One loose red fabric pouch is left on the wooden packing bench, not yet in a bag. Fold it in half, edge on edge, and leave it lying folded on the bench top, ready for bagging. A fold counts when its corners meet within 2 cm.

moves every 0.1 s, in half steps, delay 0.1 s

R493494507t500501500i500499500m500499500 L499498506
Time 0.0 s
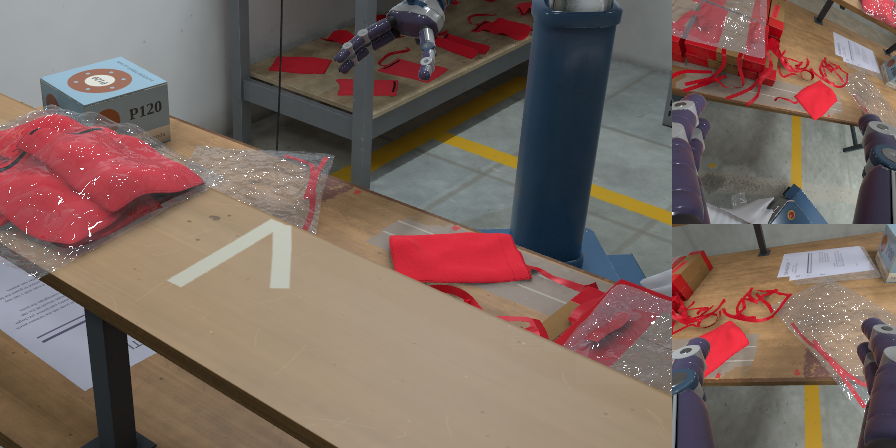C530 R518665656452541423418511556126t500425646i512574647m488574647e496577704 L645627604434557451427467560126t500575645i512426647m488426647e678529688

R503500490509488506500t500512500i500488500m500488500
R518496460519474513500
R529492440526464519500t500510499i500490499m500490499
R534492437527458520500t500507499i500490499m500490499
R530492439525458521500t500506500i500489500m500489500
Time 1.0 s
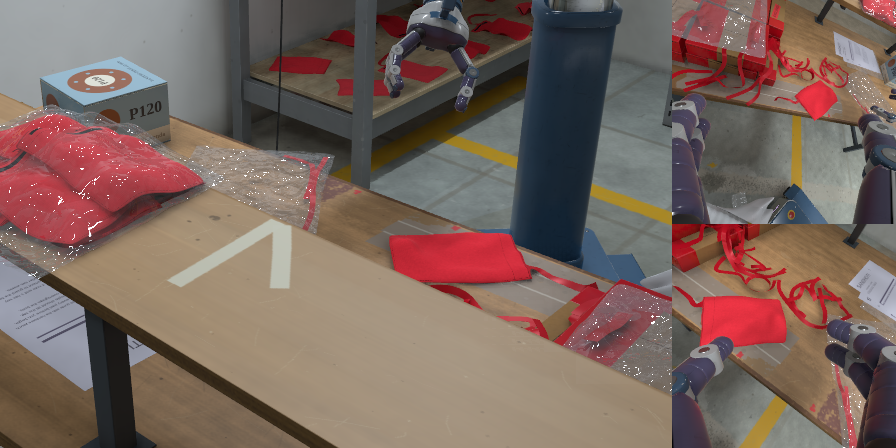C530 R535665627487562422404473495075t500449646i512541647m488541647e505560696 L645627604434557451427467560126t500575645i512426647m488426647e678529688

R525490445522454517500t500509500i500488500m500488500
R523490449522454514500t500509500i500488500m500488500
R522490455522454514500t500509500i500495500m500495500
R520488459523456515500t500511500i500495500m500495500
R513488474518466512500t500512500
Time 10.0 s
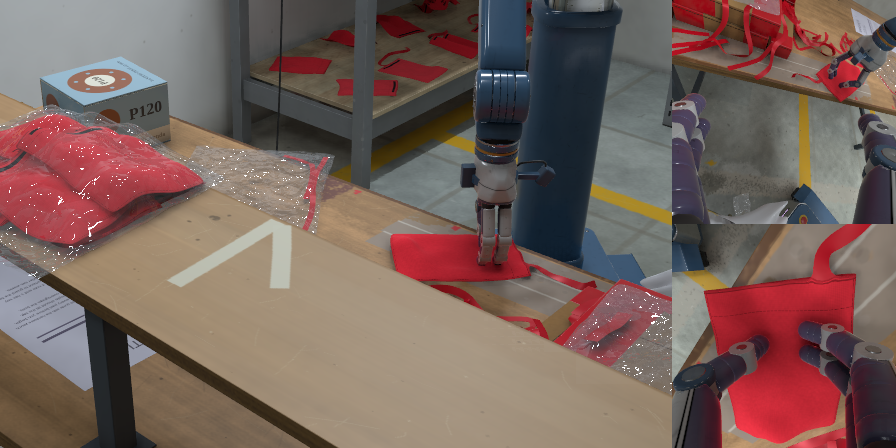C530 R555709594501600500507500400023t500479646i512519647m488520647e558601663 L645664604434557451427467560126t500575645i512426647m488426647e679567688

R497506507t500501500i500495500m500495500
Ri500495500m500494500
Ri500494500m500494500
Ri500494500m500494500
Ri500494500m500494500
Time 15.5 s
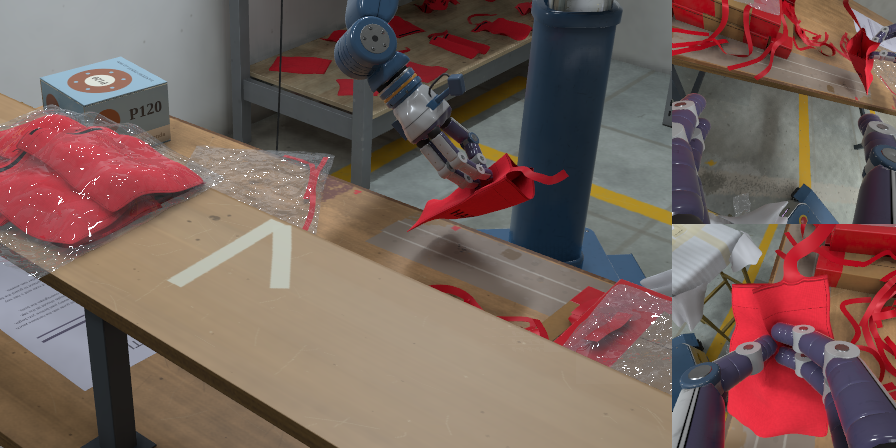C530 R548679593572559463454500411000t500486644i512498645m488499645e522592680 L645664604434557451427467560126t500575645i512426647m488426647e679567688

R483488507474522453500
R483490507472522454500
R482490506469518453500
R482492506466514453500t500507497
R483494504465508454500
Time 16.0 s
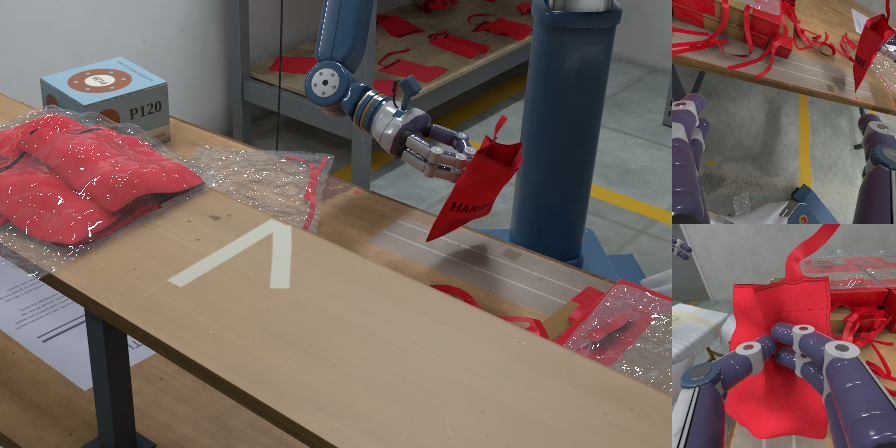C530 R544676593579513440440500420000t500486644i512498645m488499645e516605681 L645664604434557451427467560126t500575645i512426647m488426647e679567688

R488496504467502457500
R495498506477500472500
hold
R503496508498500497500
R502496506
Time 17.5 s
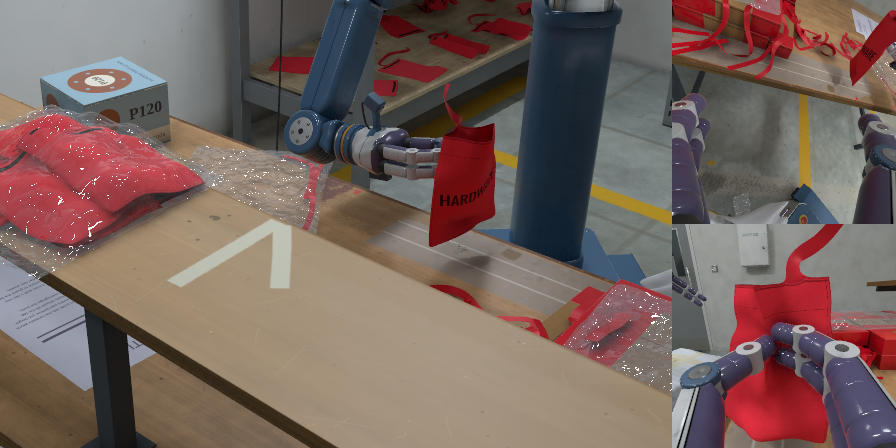C530 R536675595580486442441496420000t500486644i512498645m488499644e519621677 L645664604434557451427467560126t500575645i512426647m488426647e679567688

R451492525492496506500
R456492524492496506500
R454492525492496506500
R457492526493498505500
R477494519
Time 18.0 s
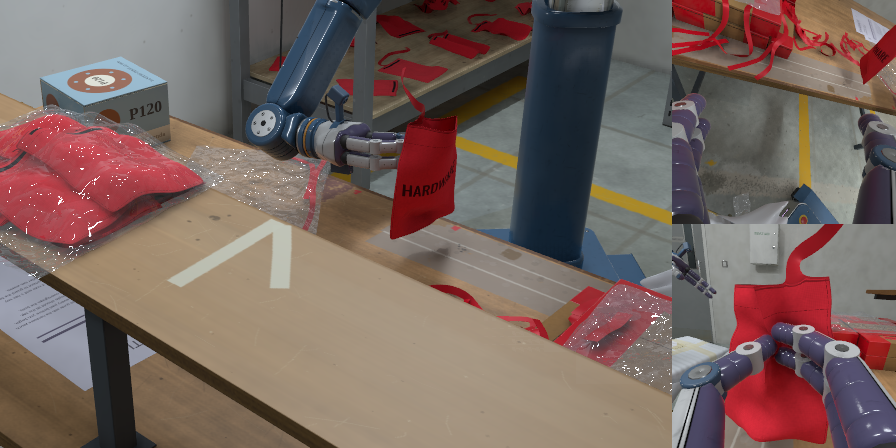C530 R524674600583486446445488418000t500486644i512498645m488499644e516628681 L645664604434557451427467560126t500575645i512426647m488426647e679567688

R494494512498500501500
R504494509
hold
hold
hold
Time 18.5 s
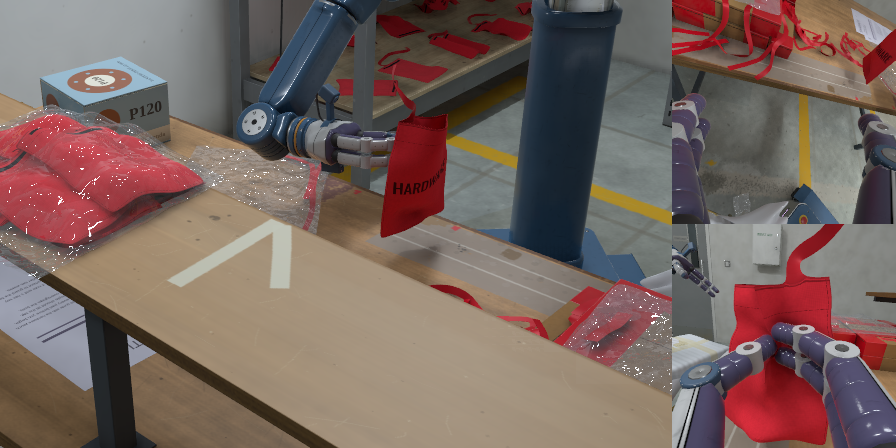C530 R523674600583486446445487418000t500486644i512498645m488499644e516629681 L645664604434557451427467560126t500575645i512426647m488426647e679567688

hold
R503492508
hold
hold
hold
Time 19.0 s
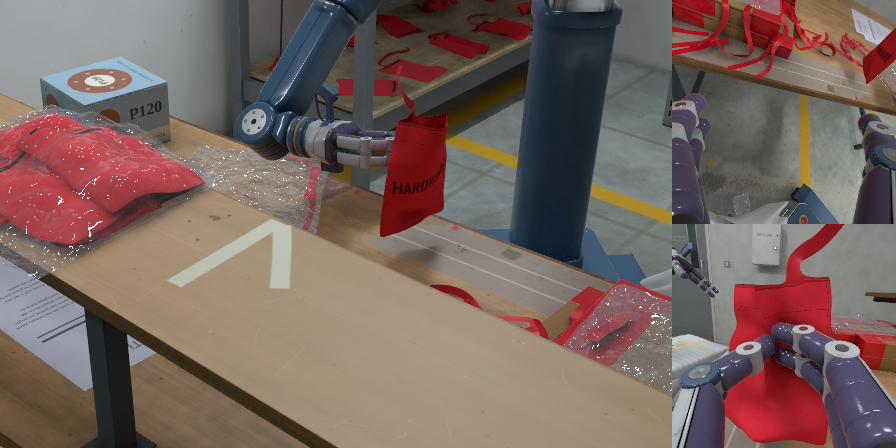C530 R523674600583486446445487418000t500486644i512498645m488499644e516629681 L645664604434557451427467560126t500575645i512426647m488426647e679567688

hold
hold
hold
hold
R504496509 L499502506
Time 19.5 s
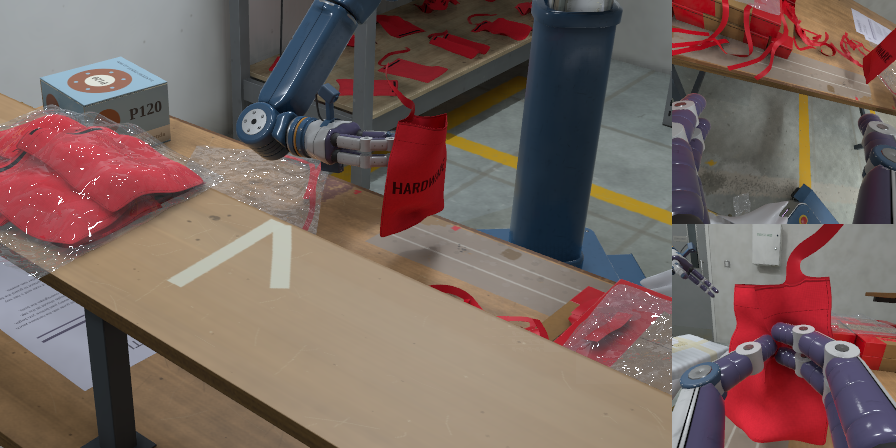C530 R523674600583486446445487418000t500486644i512498645m488499644e516629681 L645664604434557451427467560126t500575645i512426647m488426647e679567688

R504510509e515546494 L499514506e505546477
R504526509e515564494 L498532504e505564477
R503538508e515576494 L498542504e505574477
R500540507e517580493 L498544504e505576477
R503532508e515572494 L498536504e505568479
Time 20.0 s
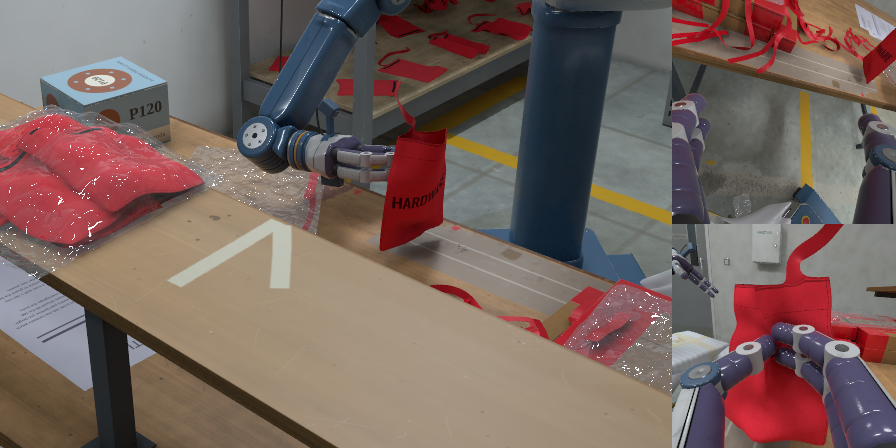C530 R523683600583486446445488418000t500486644i512498645m488499644e516638681 L645673604434557451427467560126t500575645i512426647m488426647e679575688

R504514509 L499518506
hold
hold
hold
hold
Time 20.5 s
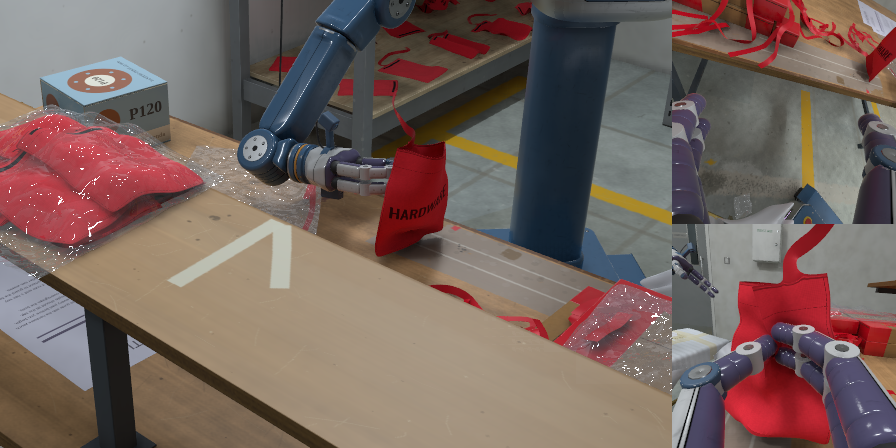C530 R523685600583486446445487418000t500486644i512498645m488499644e516640681 L645676604434557451427467560126t500575645i512426647m488426647e679578688

hold
L498498504
hold
R501496509502502503500
R496498515505502507500
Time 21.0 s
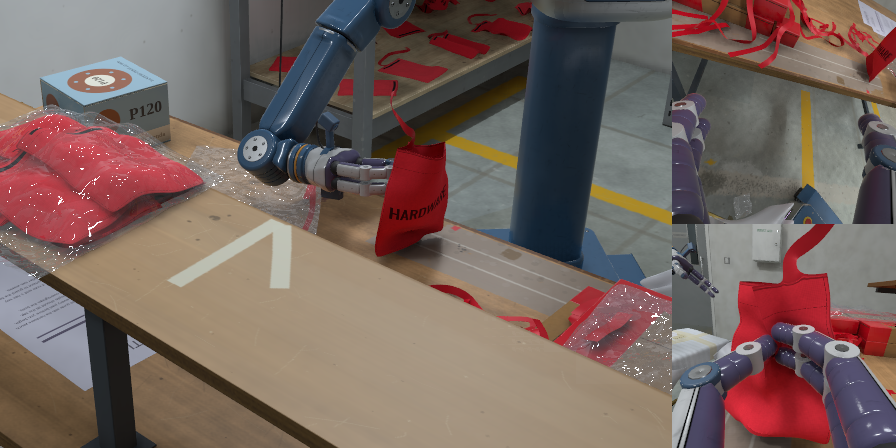C530 R523685600583487446445488418000t500486644i512498645m488499644e516640681 L645676604434557451427467560126t500575645i512426647m488426647e679578688

R490500520507502510500
R488502521508502511500
R491502521509502509500
R494500516
R500498510502500503500
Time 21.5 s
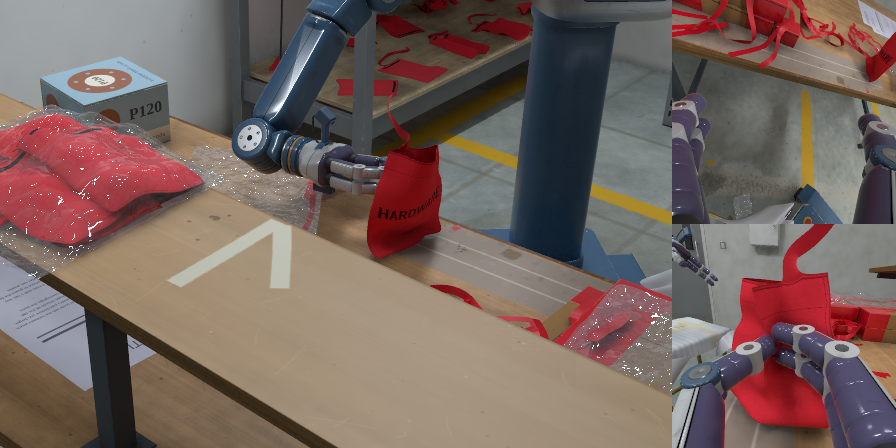C530 R520687603583495445444489418000t500486644i512498645m488499644e512635683 L645676604434557451427467560126t500575645i512426647m488426647e679578688

hold
hold
hold
hold
hold
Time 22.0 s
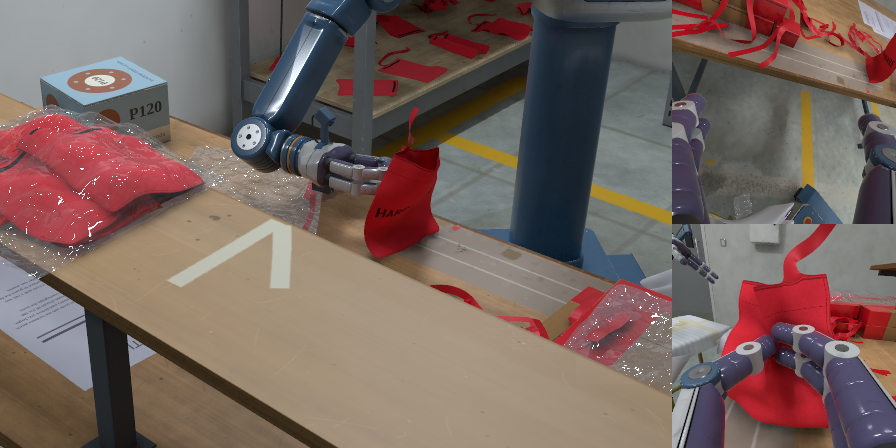C530 R520687603583496445445489417000t500486644i512498645m488499644e512635683 L645676604434557451427467560126t500575645i512426647m488426647e679578688

hold
hold
hold
hold
hold
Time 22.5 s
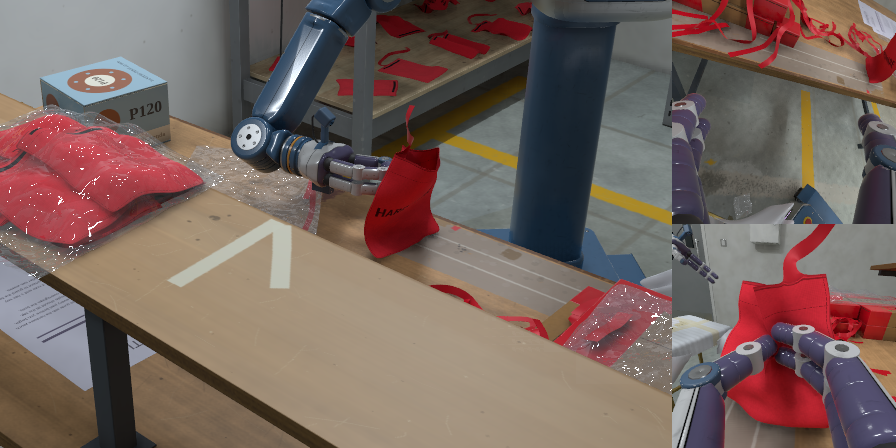C530 R520687603583496445445489417000t500486644i512498645m488499644e512635683 L645676604434557451427467560126t500575645i512426647m488426647e679578688

hold
hold
hold
hold
hold
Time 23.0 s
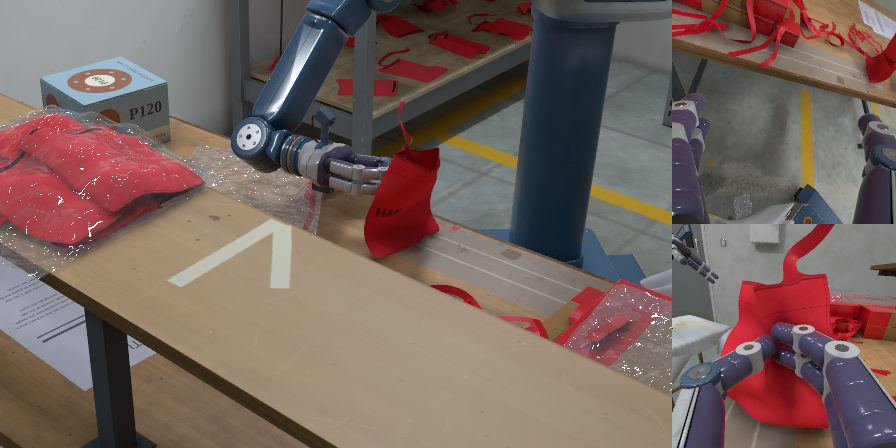C530 R520687603583496445445489417000t500486644i512498645m488499644e512635683 L645676604434557451427467560126t500575645i512426647m488426647e679578688

hold
R500494507514502512500
R500494507526502523500
R499492506531500530500
R499494506534500530500
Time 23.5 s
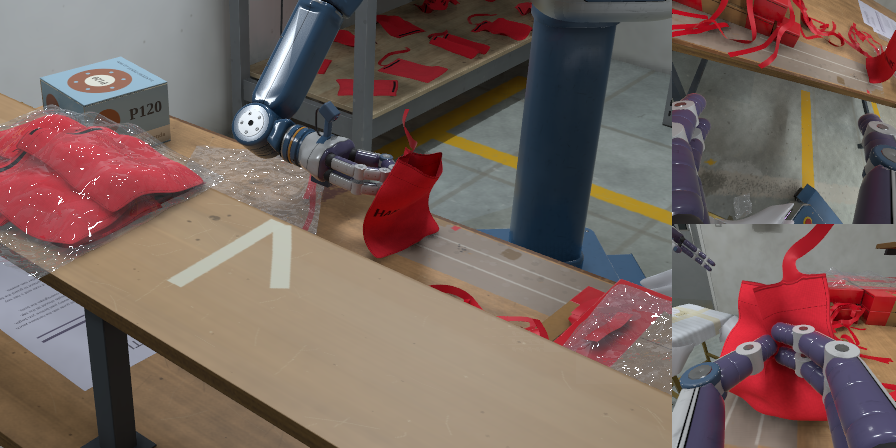C530 R520688603583513446446494416000t500486644i512498645m488499644e509625687 L645676604434557451427467560126t500575645i512426647m488426647e679578688

R501494504534500530500
R501494504534500530500
R502496503534500530500
R504498502532500531500
R504500502532500531500
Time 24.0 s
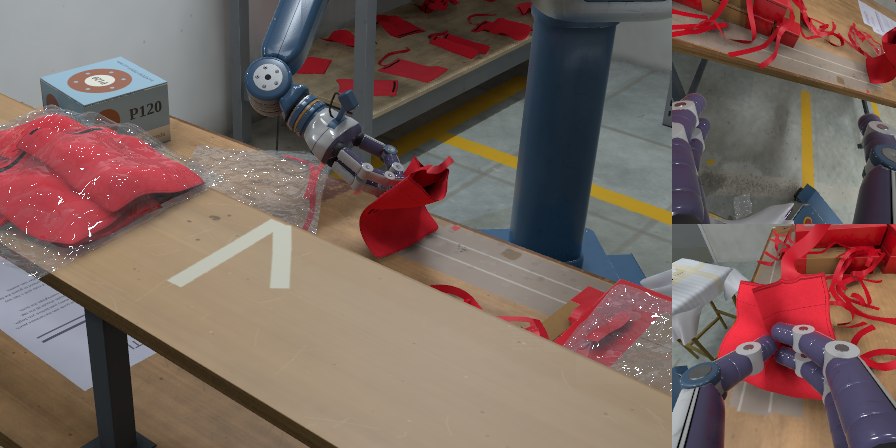C530 R521689602575549455446505416000t500486644i512498645m488499645e507612691 L645676604434557451427467560126t500575645i512426647m488426647e679578688

R504500499534500530500
R504502499534502530500
R507504500534502530500
R509508499533500528500
R509512499531500530500
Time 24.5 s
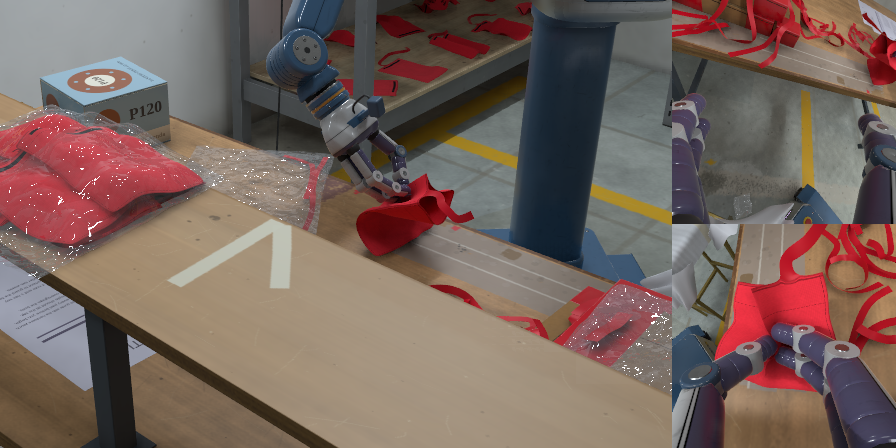C530 R522691601558577474444515419000t500486644i512498645m488499645e515605685 L645676604434557451427467560126t500575645i512426647m488426647e679578688

R510516497532500531500
R509516499530502528500
R507510503520502518500
hold
hold
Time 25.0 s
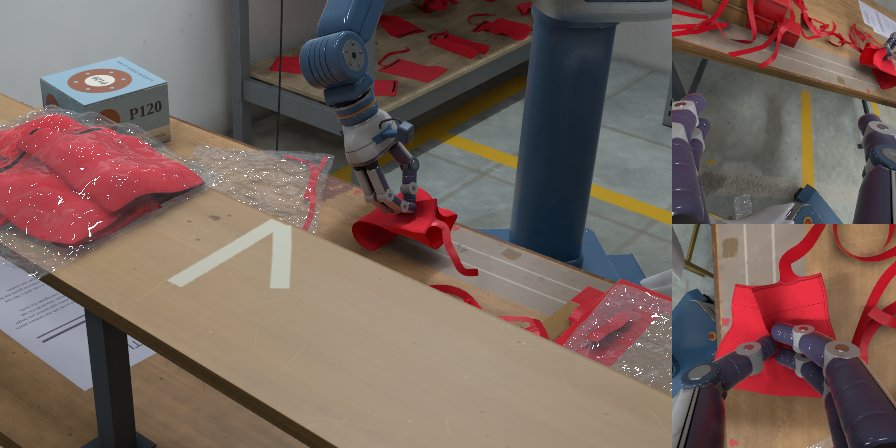C530 R524696599543590491441520422000t500486644i512498645m488499645e525606677 L645676604434557451427467560126t500575645i512426647m488426647e679578688

hold
hold
hold
hold
hold
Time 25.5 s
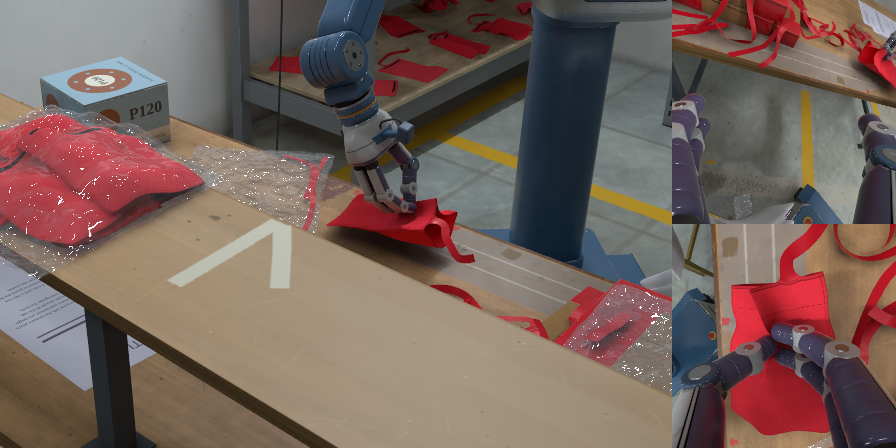C530 R524696599543590491441520422000t500486644i512498645m488499645e525606677 L645676604434557451427467560126t500575645i512426647m488426647e679578688

hold
hold
hold
hold
hold
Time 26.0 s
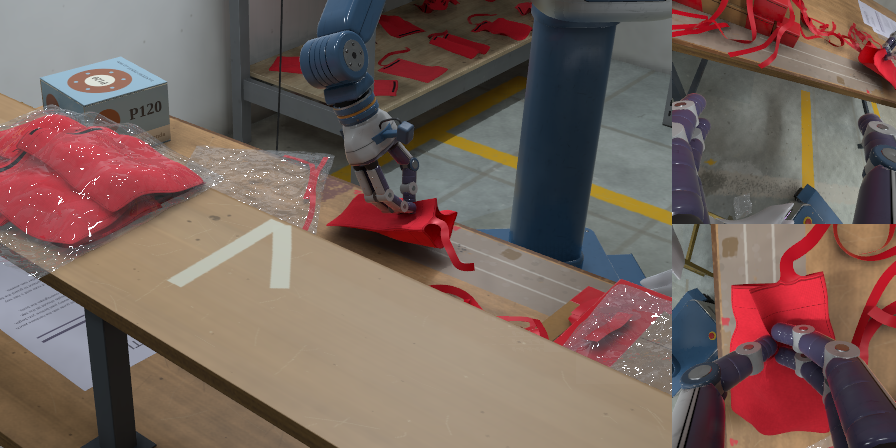C530 R524695599543590491441520422000t500486644i512498645m488499645e525606677 L645676604434557451427467560126t500575645i512426647m488426647e679578688

R497476510481502484500
R496454508465502468500
R494444509455502461500
R494450509454500459500
R496462508455500458500
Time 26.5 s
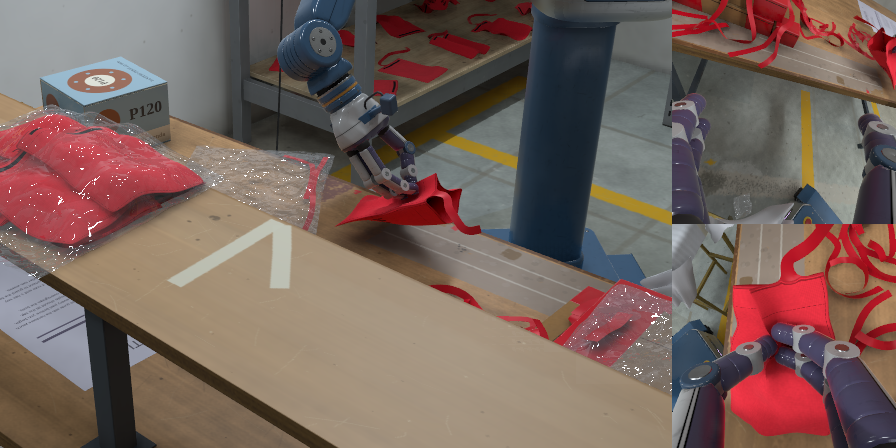C530 R525686599564570467445512417000t500486644i512498645m488499645e514604687 L645675604434557451427467560126t500575645i512426647m488426647e679578688

R497474507455502458500
R499482508457502460500
R499482508454502459500
R499486508454500459500
R497494507454500459500
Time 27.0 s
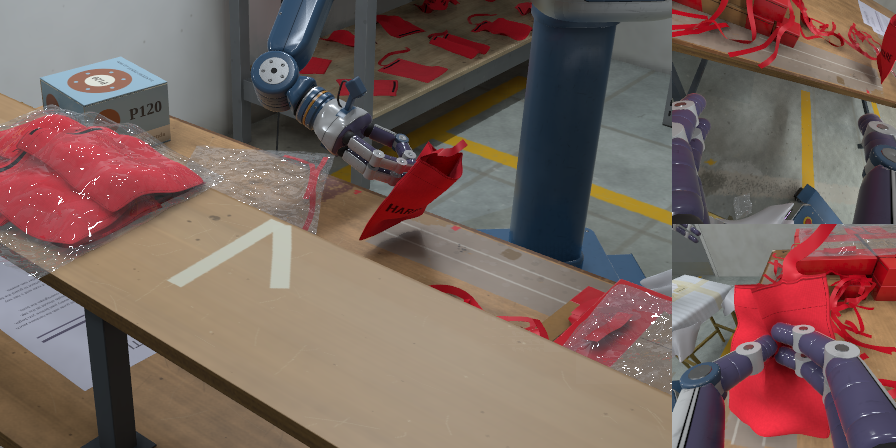C530 R525680598581525447446497416000t500486644i512498645m488499644e508615689 L645675604434557451427467560126t500575645i512426647m488426647e679578688

R502502506455500458500
R505508507458500461500
R505514514471500474500
R504520519486500488500
R501520522498500497500
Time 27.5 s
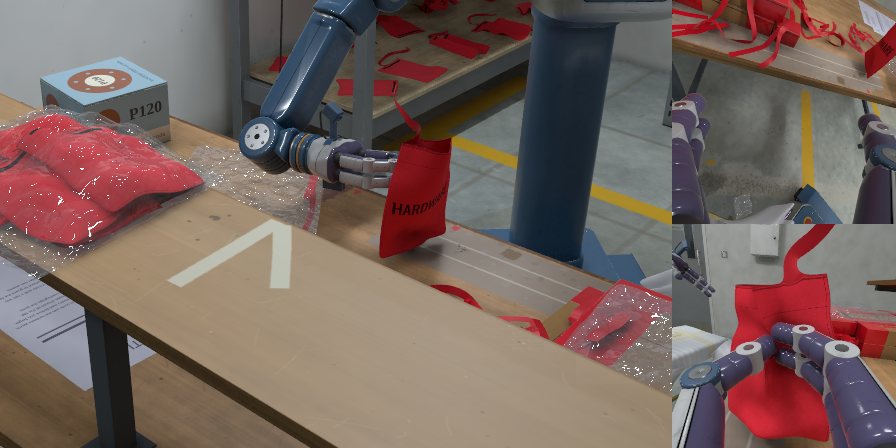C530 R524683598583488446444487418000t500486644i512498645m488499644e515636681 L645676604434557451427467560126t500575645i512426647m488426647e679578688

R496518522503500500500
R489514523506502505500
R486512525510502510500
R486512525514500512500
R487512524515500514500
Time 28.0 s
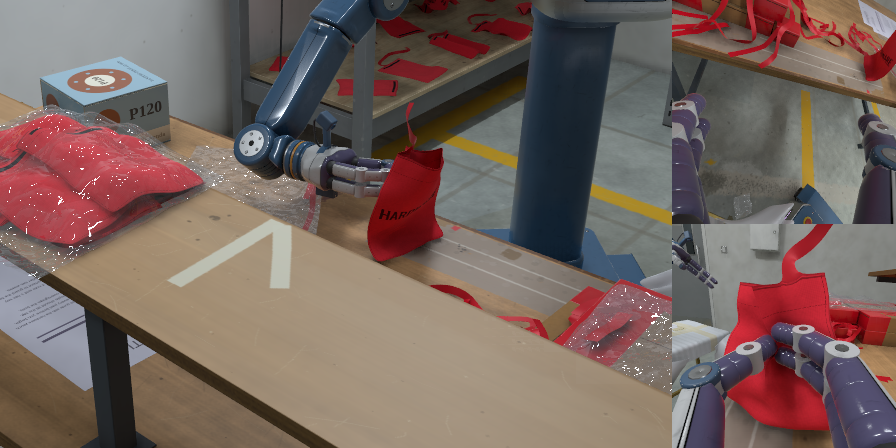C530 R521688603583495445445489417000t500486644i512498645m488499644e513637683 L645676604434557451427467560126t500575645i512426647m488426647e679578688

R491512521517500517500
R493510517521500519500
R495506511523502523500
R497502507525502524500
R497498507517500517500
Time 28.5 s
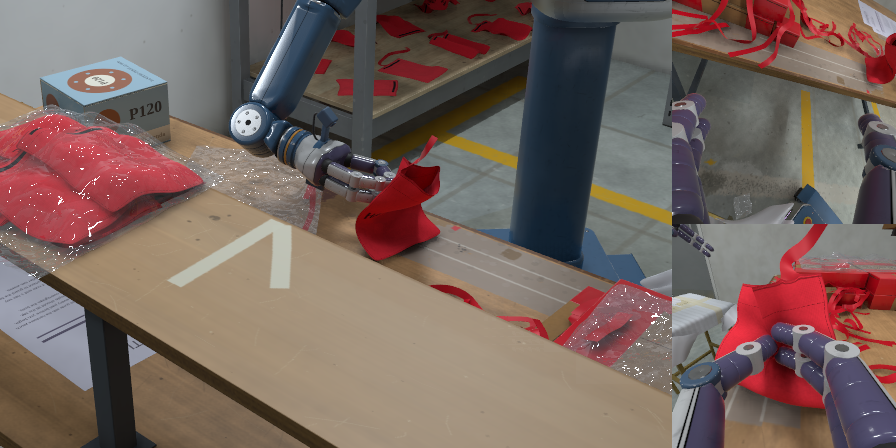C530 R519692605582519446446495416000t500486644i512498645m488499644e508626687 L645676604434557451427467560126t500575645i512426647m488426647e679578688

R499496508507500507500
hold
hold
hold
hold
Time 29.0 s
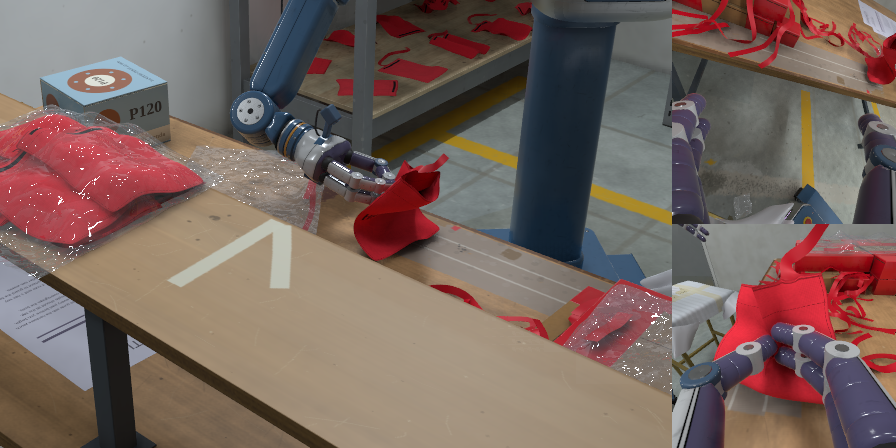C530 R519693605582523447446497416000t500486644i512498645m488499644e508625688 L645676604434557451427467560126t500575645i512426647m488426647e679578688

hold
hold
hold
hold
R504502502507500507500
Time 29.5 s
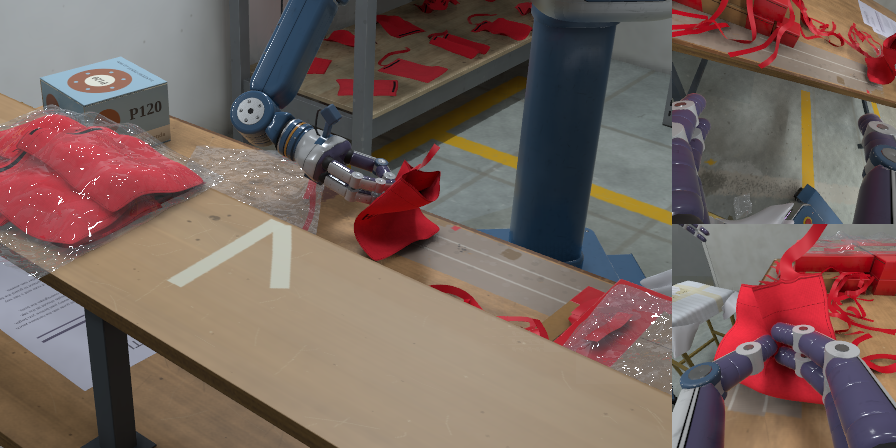C530 R519693605582523447446497416000t500486644i512498645m488499644e508625688 L645676604434557451427467560126t500575645i512426647m488426647e679578688

R508510497515500514500
R510512493520500518500
R510512493521502519500
R510512493525502521500
R509512496526500523500
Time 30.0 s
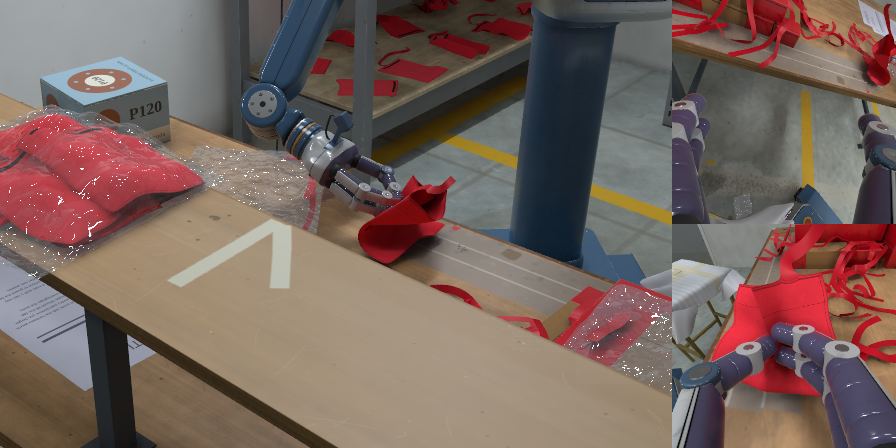C530 R521697602577543453446503416000t500486644i512498645m488499644e510620686 L645676604434557451427467560126t500575645i512426647m488426647e679578688

R508512497526500523500
R506510498523502523500
R501504502516502516500
hold
hold
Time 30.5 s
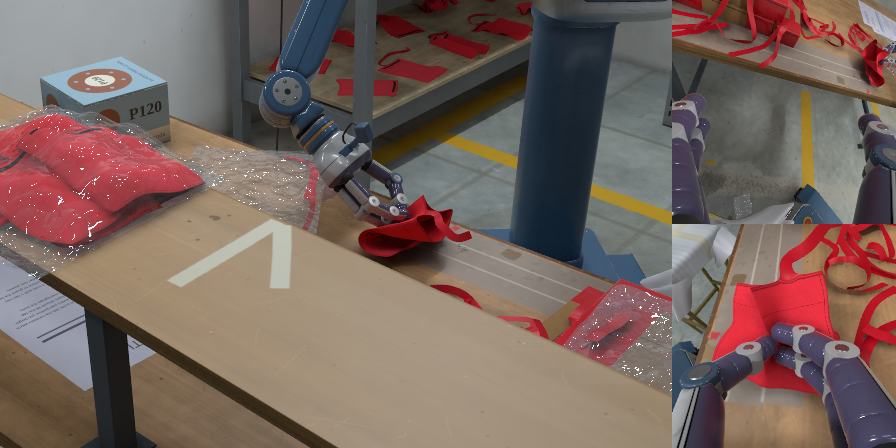C530 R522701600570561461446509417000t500486644i512498645m488499645e513616684 L645676604434557451427467560126t500575645i512426647m488426647e679578688

R499496508
hold
hold
hold
hold
